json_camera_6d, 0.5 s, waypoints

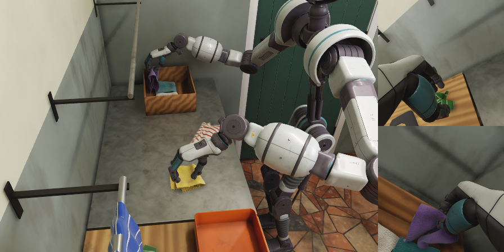R -219 -350 2050, -27 78 56, -96 -17 -24, 6, tips 23 56 151, 30 82 154, 6 84 153. L -12 171 1142, -23 82 53, 93 3 36, 42, tips 21 -27 153, 30 -89 155, 6 -90 154. Base. Camera 1913, -1 -80 -60
{"right": {"position": [-0.219, -0.350, 2.050], "rotation": [0.091, 0.601, -0.794, -0.958, -0.165, -0.235], "gripper": 0.006, "thumb": [0.023, 0.056, 0.151], "index": [0.030, 0.082, 0.154], "middle": [0.006, 0.084, 0.153]}, "left": {"position": [-0.012, 0.171, 1.142], "rotation": [-0.274, -0.575, 0.771, 0.934, 0.033, 0.356], "gripper": 0.042, "thumb": [0.021, -0.027, 0.153], "index": [0.030, -0.089, 0.155], "middle": [0.006, -0.090, 0.154]}, "base": [0.000, 0.000, 0.000]}

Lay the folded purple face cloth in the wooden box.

{"right": {"position": [-0.157, -0.334, 2.069], "rotation": [0.098, 0.597, -0.796, -0.975, -0.105, -0.198], "gripper": 0.000, "thumb": [0.024, 0.074, 0.144], "index": [0.030, 0.067, 0.150], "middle": [0.006, 0.080, 0.152]}, "left": {"position": [-0.011, 0.171, 1.142], "rotation": [-0.274, -0.575, 0.771, 0.934, 0.032, 0.356], "gripper": 0.042, "thumb": [0.021, -0.027, 0.153], "index": [0.030, -0.089, 0.155], "middle": [0.006, -0.089, 0.154]}, "base": [0.000, 0.000, 0.000]}
